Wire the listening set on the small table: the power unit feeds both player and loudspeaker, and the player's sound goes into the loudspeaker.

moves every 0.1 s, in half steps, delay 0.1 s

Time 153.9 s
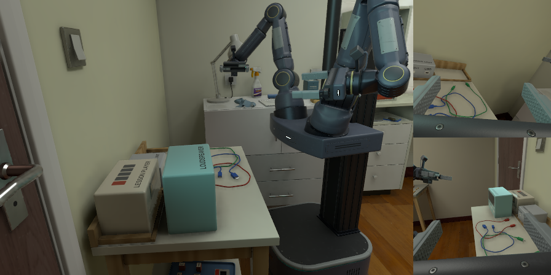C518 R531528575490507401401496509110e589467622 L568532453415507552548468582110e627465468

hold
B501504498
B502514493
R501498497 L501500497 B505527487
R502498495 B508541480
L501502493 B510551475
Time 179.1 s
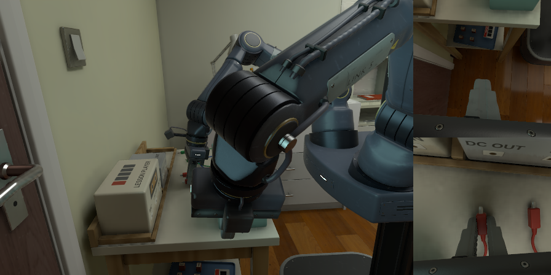C518 R482603446478597496479499598012e538502497 L507571337491590543600509504000e575486346

R472466434497516521500
R468480420496520530500
R474488429496520530500
R479488446495516527500
R488492475497510517500
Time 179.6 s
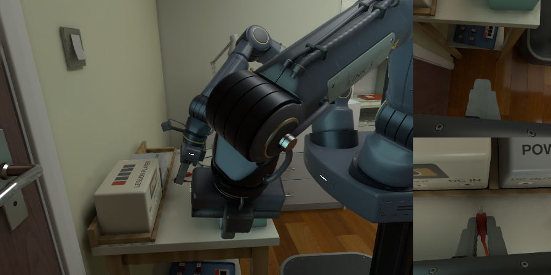C518 R474597429458591498494499600012e541500480 L507571336491590543600509504000e575486346

hold
hold
hold
hold
R498508501500500485500
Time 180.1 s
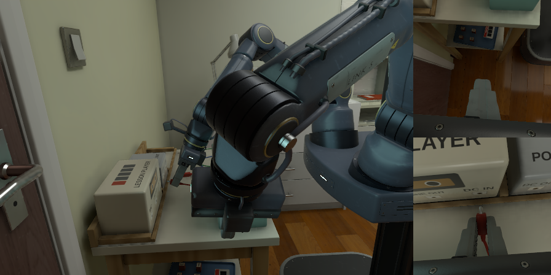C518 R473596427453588499497500600012e542500478 L507571337491590543600509504000e575486346

R494514501500500471500
R486518502500500467500
R483514501501500473500
R480510500500500485500
R480502500
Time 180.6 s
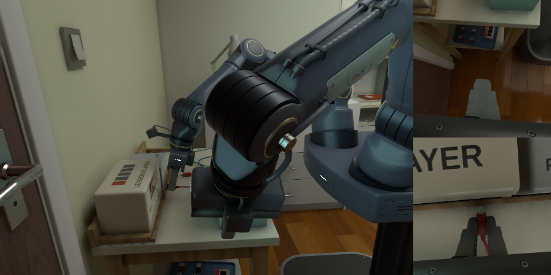C518 R469600426474597499497500600012e534513479 L507571337491590543600509504000e575486346

R480498500
R478498501
R474498501
R472498502
R477498502
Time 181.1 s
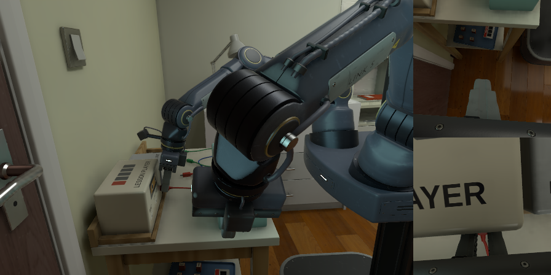C518 R465600426477597500497500600012e533518477 L507571337491590543600509504000e575486346

hold
hold
R486498502
R492498502
R498498501
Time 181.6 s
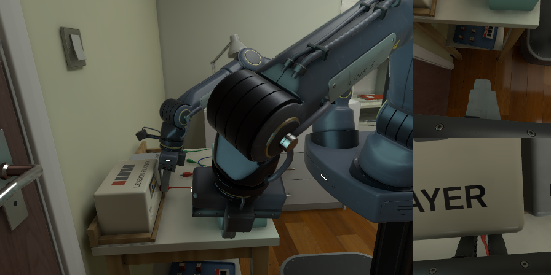C518 R465600426477597499497500600012e533518478 L507571337491590543600509504000e575487346

R503498501
R505498502
hold
hold
R503498501500500500518
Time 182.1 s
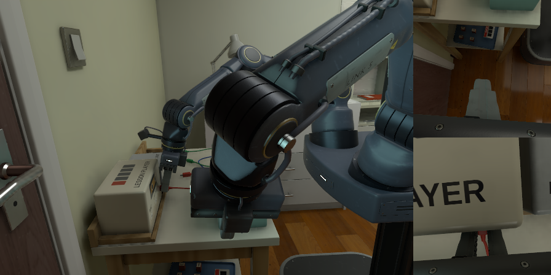C518 R465600426474597499497500600012e533516479 L506571337491590543600509504000e575486346

hold
hold
hold
hold
hold
R503494503
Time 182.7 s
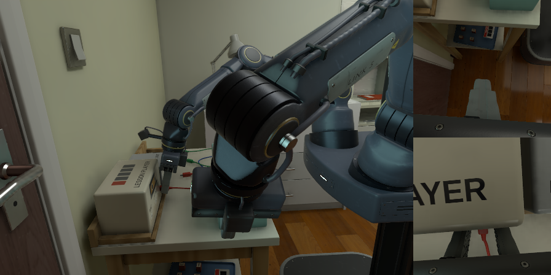C518 R465600426474597499497500600030e533516478 L507571337491590543600509504000e575486346

R507476506
R511456510e512468508
R522452529499496503500
R537460551501492506500
R549474577500488509500
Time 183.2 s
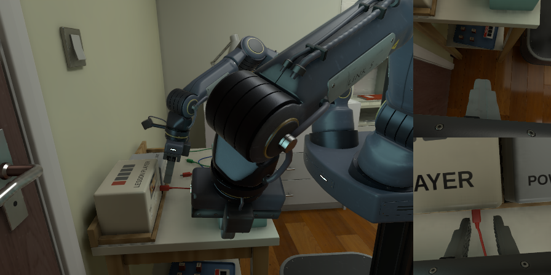C518 R470592432472596498494500600030e537505485 L507571337491590543600509504000e575486346

R557484590500484509500
R556492602499484512500
R552496602500486513500
R541506598498488514500
R530518590496490515500
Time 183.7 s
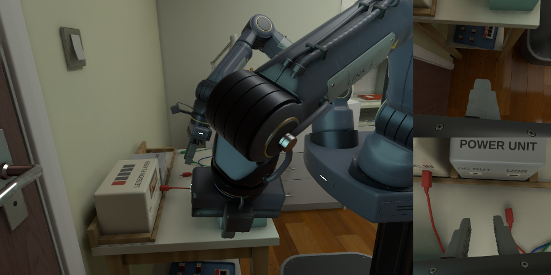C518 R483590456461592493481499598030e549489506 L507571337491590543600509504000e575486346

R516528563497494512500
R504530533499496507500
R500522513499498503500
hold
hold
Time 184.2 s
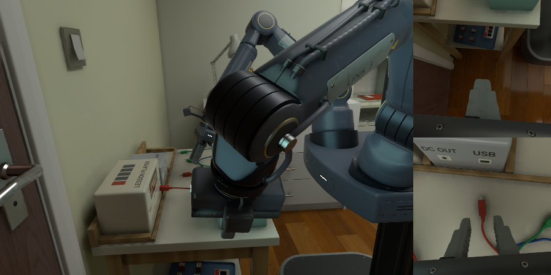C518 R484596465456589490478500598030e551488509 L507571337491590543600509504000e575487346

hold
R493516499501500497500
R483534497502502495500
R479544497501502493500
R478542495500500496500
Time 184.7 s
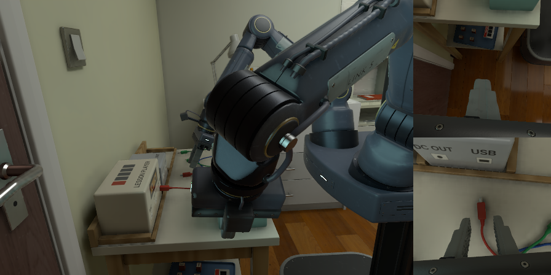C518 R481602465459591491479500598030e546493508 L507571337491590543600509504000e575486346

R483536497
R488528499
R494516501
R500506500500500500500
hold
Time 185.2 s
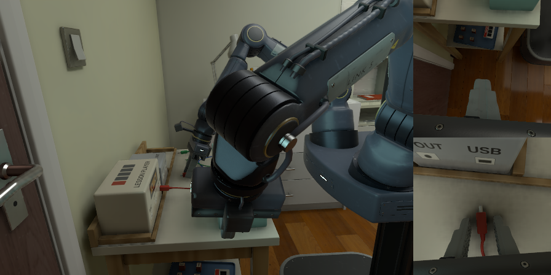C518 R478608464460591491478500598030e542498507 L507571337491590543600509504000e575486346

hold
R500500500500500500470
hold
hold
R501500502
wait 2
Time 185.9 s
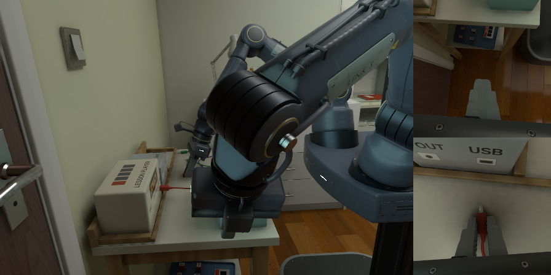C518 R478608464460591491478500598012e542498506 L507571337491590543600509504000e575486346

R501488502
R501470502
R498452492498502501500
R494446477499504503500
R488454455500510504500
R483466435501516506500
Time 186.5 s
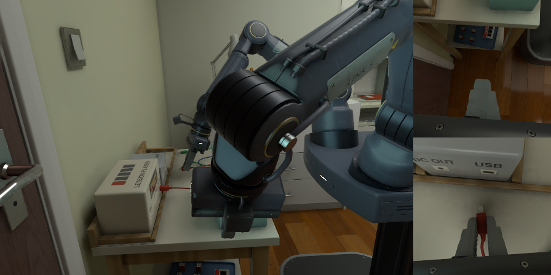C518 R477599461459591492481500598012e545494505 L507571337491590543600509504000e575486346

R482482433501520506500
R484488446499522507500
R491492467499518507500
R498496486498510505500
hold
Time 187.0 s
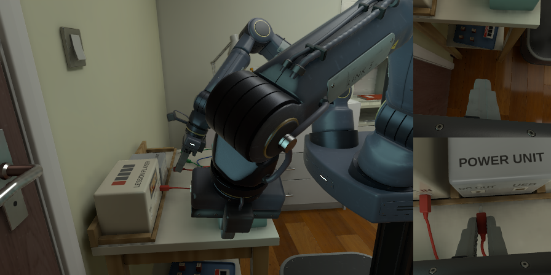C518 R473595447453588499497499600012e544494492 L507571337491590543600509504000e575486346

hold
hold
R490516502501500493500
R481530502500500487500
R474526501
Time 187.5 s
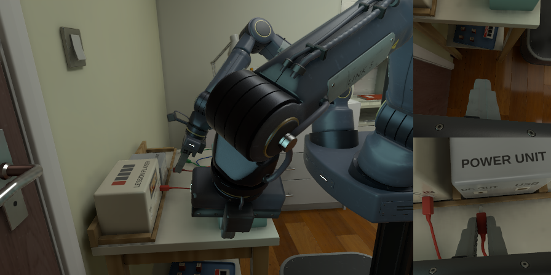C518 R472597447456590499497500600012e541499493 L507571337491590543600509504000e575486346

R474508501498500496500
R476498500
R477498502
R474498501
R471498500
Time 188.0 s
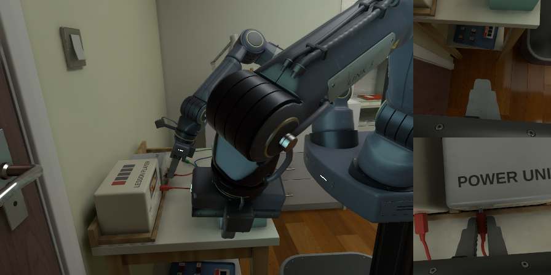C518 R466599447460592499497500600012e537504493 L507571337491590543600509504000e575486346

R477498502
hold
hold
R486498502
R493498503
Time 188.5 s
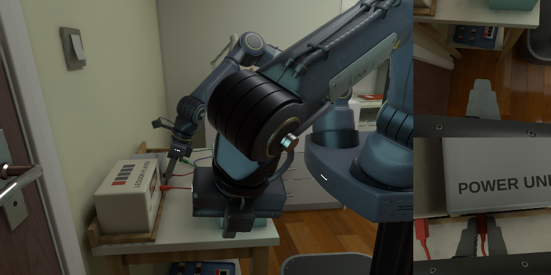C518 R465599447461592499498500600012e537505493 L507571337491590543600509504000e575487346

R499498503
R503498503
R505498502
hold
hold
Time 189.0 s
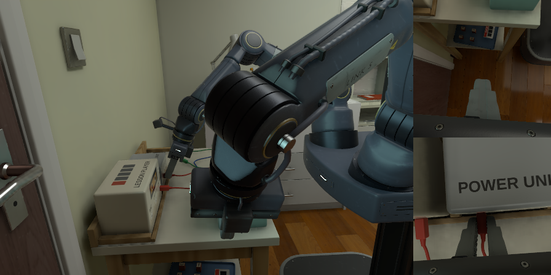C518 R465600447459591498498501600012e537504493 L506571337491590543600509504000e575486346

R505498502500500500518
hold
hold
hold
hold
hold
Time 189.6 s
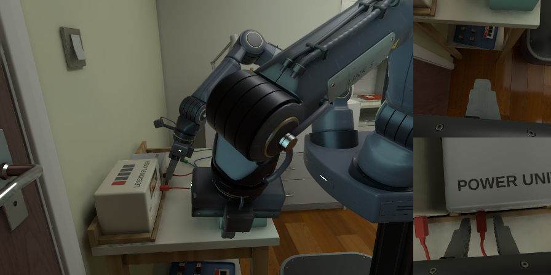C518 R465599447459591499498500600030e538503493 L507571337491590543600509504000e575486346

R501496502
R507476501500498500500e509486500
R515454500500492500500
R540440495499472498500
R566444494500452496500
R584452492501436493500
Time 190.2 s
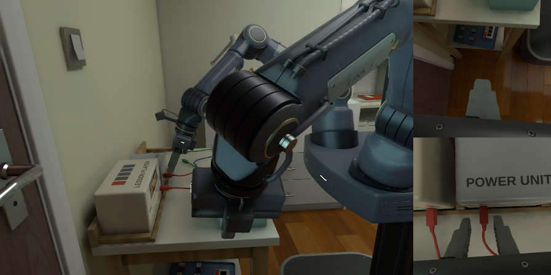C518 R470590446460592493484500599030e543496500 L507571337491590543600509504000e575486346

R596460493503424492500
R593468501504418494500
R587478512505418496500
R571492533507418501500
R550504552507418506500
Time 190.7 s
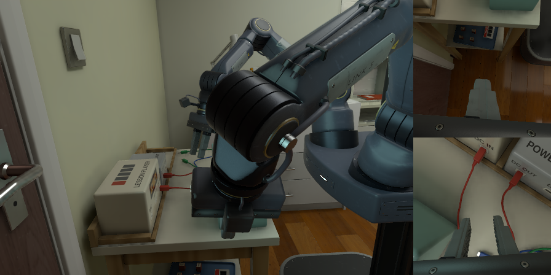C518 R493582446476594475426499567030e550493520 L507571337491590543600509504000e575487346

R538514559504416505500
R532520551503418501500
R535522537504418498500
R538520524505420496500
R541524516506420495500
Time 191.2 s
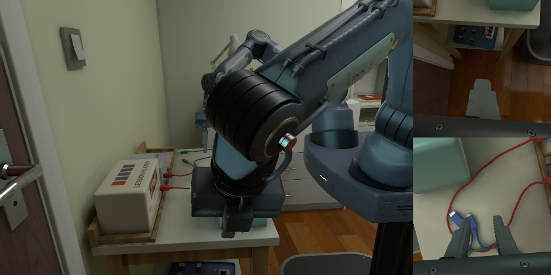C518 R503586458496595468400495499030e550505536 L507571337491590543600509504000e575487346

R541530512506424495500
R533536505506442495500
R523536498504464498500
R514524498502484499500
hold
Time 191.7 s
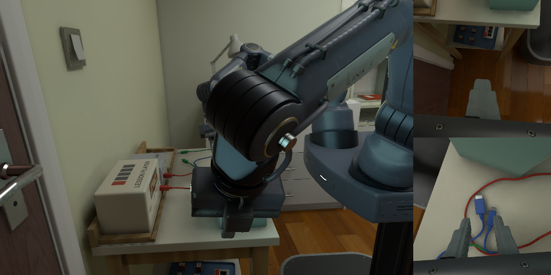C518 R511595460515596475413500450030e544514536 L507571337491590543600509504000e575487346

hold
hold
R500498500500500500496
hold
R507506492
R515520480501500502500
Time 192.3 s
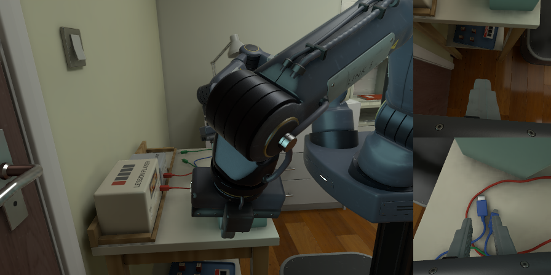C518 R511596459515596475414501450026e544514535 L507571337491590543600509504000e575487346

R519532469
R520538471503500501500
R515536480
R508530490
R502524499
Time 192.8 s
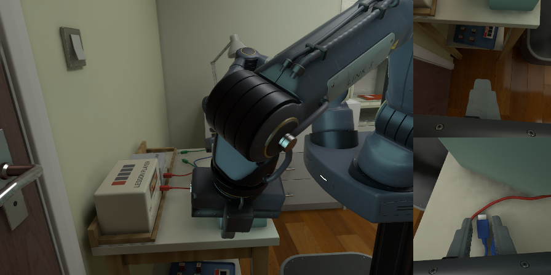C518 R515604453514596477414501450026e540518531 L507571337491590543600509504000e575487346

R499518507
R495512513
R492506517
R493502514
hold
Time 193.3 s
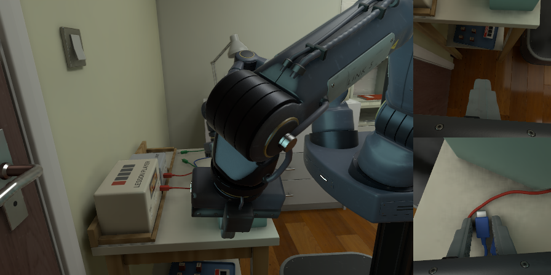C518 R513608456514596476414501450026e540520532 L507571337491590543600509504000e575487346

hold
hold
hold
R501500502500500500474
hold
hold
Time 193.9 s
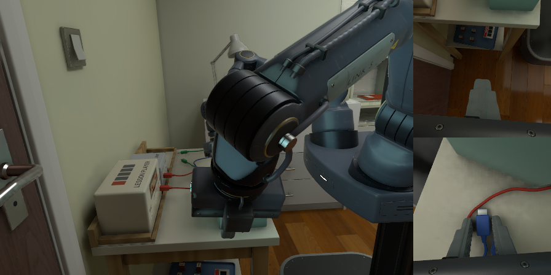C518 R513608456514596476414501450026e540520532 L507571337491590543600509504000e575487346

R503498501
hold
hold
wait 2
R498474501498504501500
R494448501498512501500
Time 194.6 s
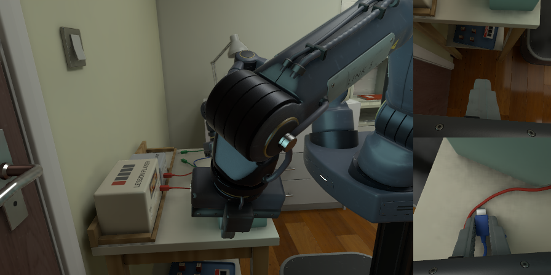C518 R513607456515596476413501450017e540519533 L507571337491590543600509504000e575487346

R481428502496532500500
R468424502492552497500
R453430504490566498500
R449442504490574498500
R447460505492578502500e523452494
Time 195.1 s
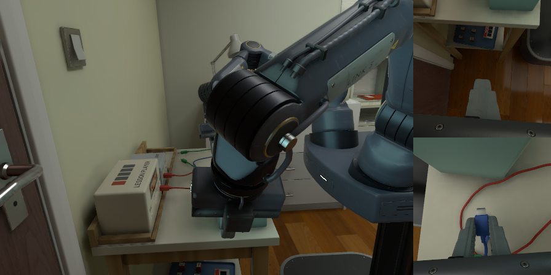C518 R505590456504594467401500488017e547508535 L507571337491590543600509504000e575487346

R447476505493578503500e520452482
R449496508495576504500
R448510511498578505500
R449518513498578505500
R449522513496578506500
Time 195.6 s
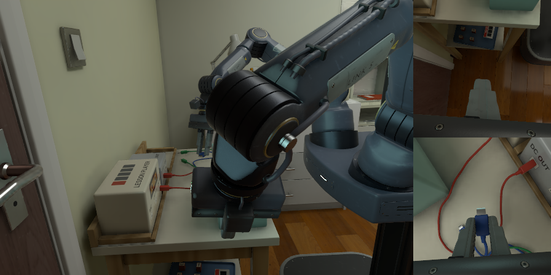C518 R491588458477593470417498555017e550497527 L507571337491590543600509504000e575487346

R445524514494578507500
R445522514493578510500
R445520514494576511500
R446516516492572512500
R456510514492558512500
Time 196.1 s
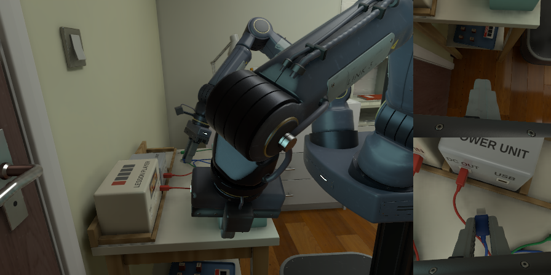C518 R476594461456589488471498596017e547492507 L507571337491590543600509504000e575487346

R466506513494544511500
R484502508499524507500
R495498504499510503500
hold
hold
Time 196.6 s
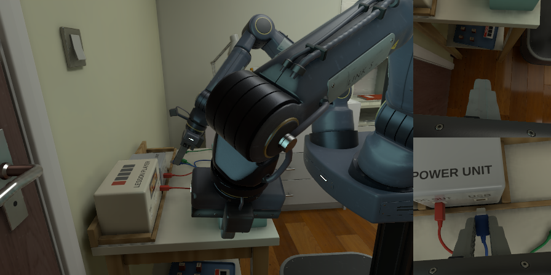C518 R470595463448586499498500600017e546491499 L507571337491590543600509504000e575487346

R498508501502500486500
R496518502503500472500
R492522502501500469500
R489516501500500476500
R487508500499500487500
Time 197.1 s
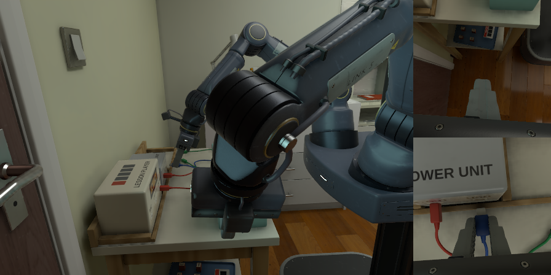C518 R468598463464593500498499600017e540500503 L506571337491590543600509504000e575487346

R484502499
R480498500
R478498501
R477498502
R472498502
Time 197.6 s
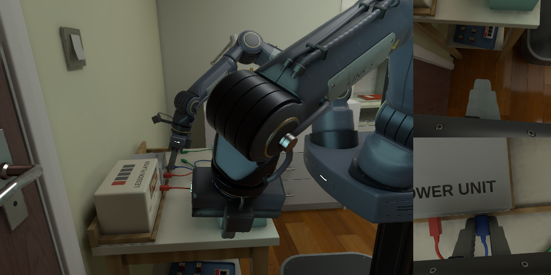C518 R464599463468595499498500600017e537505503 L507571337491590543600509504000e575487346

R478498501499500503500
hold
hold
R486498502
R492498502
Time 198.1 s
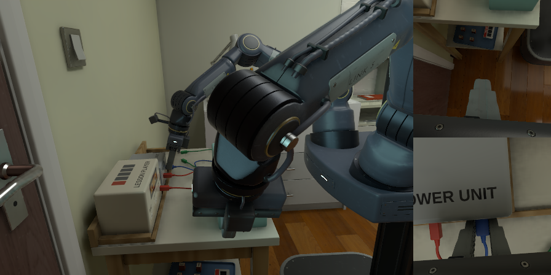C518 R463599463470595499497500600017e537506503 L507571337491590543600509504000e575487346

R499498503
R504498500
R504498500
R504498500
hold
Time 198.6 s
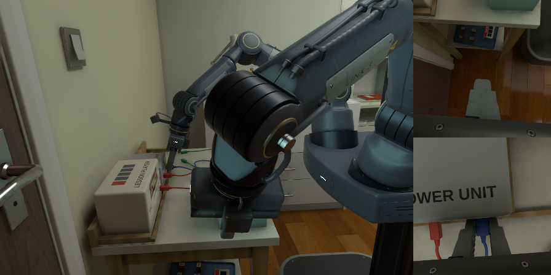C518 R463599463467594499498500600017e538504504 L506571337491590543600509504000e575487346

hold
R504498500500500500513
hold
hold
hold
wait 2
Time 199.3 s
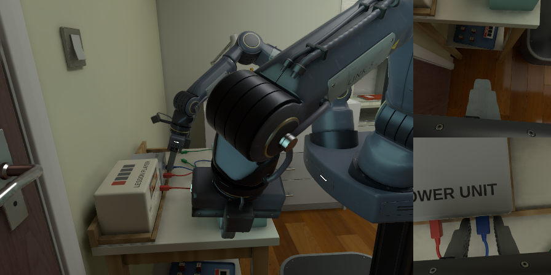C518 R464599463467595499498500600030e538504504 L507571337491590543600509504000e575487346

R503486505
R508464507
R520452524500498500500
R534458550499494498500
R547472577499490498500
R553484596499488498500
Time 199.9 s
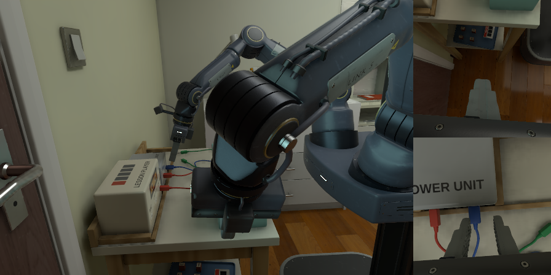C518 R469591470468595498495500600030e545496513 L507571337491590543600509504000e575487346

R552492608498484501500e554468579
R543496612497482503500
R528498617497482508500
R508498617494480511500
R496502616496482511500
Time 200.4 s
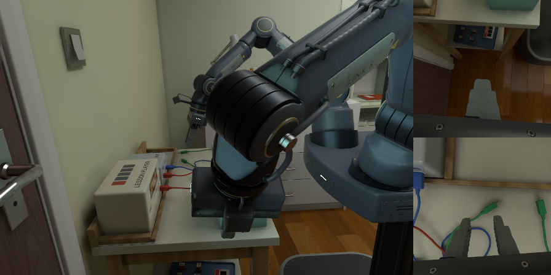C518 R479589498465593491480501598030e560492534 L507571337491590543600509504000e575486346

R496512614500484509500
R496522592502488508500
R494532558
R491528528501498502500
R495514509
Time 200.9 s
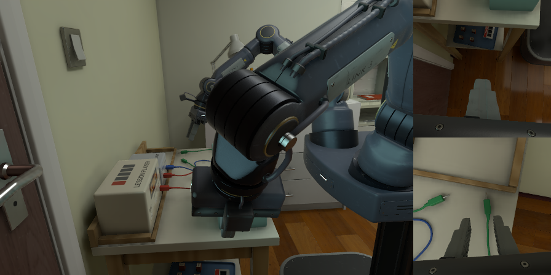C518 R477594521460591487470501595030e564499547 L507571337491590543600509504000e575486346

hold
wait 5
R502498499
hold
hold
hold
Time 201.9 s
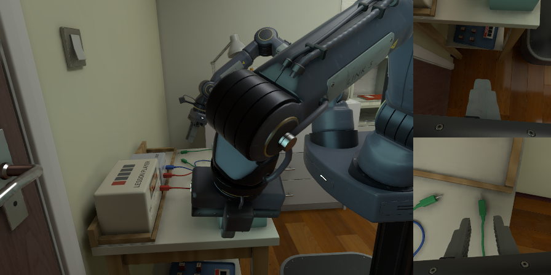C518 R477595521460591487470500595030e563499547 L507571337491590543600509504000e575486346

R492516497
R485534496
R481546493
R482544495
R484538494
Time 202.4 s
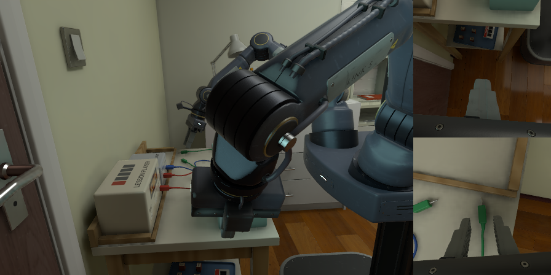C518 R473604520460591487470501595030e558505546 L507571337491590543600509504000e575486346

R489528496
R495516498
hold
hold
R502498499500498500470
hold
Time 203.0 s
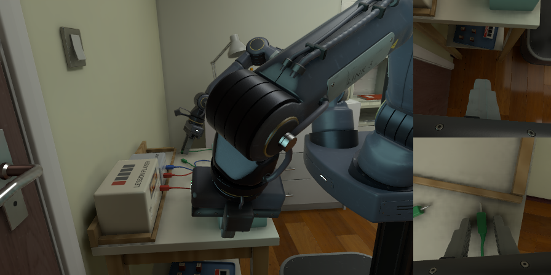C518 R471608519460591487470500595030e555508546 L507571337491590543600509504000e575486346

hold
hold
hold
hold
R502496499
R502478495
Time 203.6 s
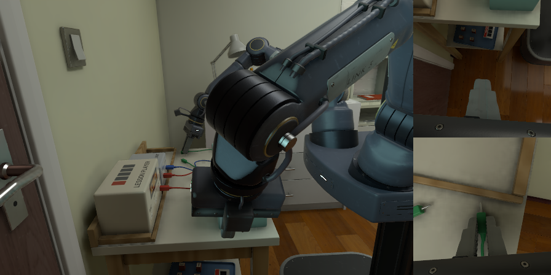C518 R471608519460591487469500595011e555508546 L507571337491590543600509504000e575486346

R501458484
R502448457502502499500
R503454426502504499500
R505464401503504501500
R507472391503504501500e475460423
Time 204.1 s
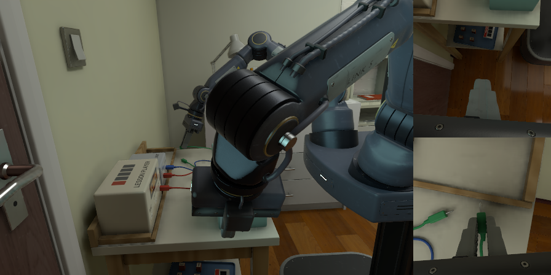C518 R471598508460591488471500596011e554499537 L507571337491590543600509504000e575486346

R507476391502506499500e476466419
R505480387502506499500
R505482387500508500500
R506484389500508500500
R507486387499510503500
